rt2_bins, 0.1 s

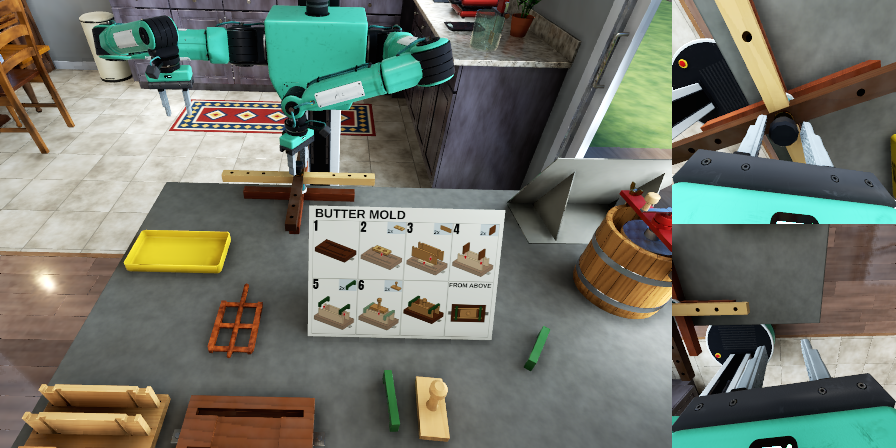R 404 -385 284, 0 0 -100, 15 -99 0, 46. L 427 -49 119, 0 -1 -100, 85 -53 1, 46. Base. Camera 1465 60 787, -76 1 -65, -1 100 2

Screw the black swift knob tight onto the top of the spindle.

0 128 128 128 128 128 128 149 128 128 128 128 128 128 240 128 128 128
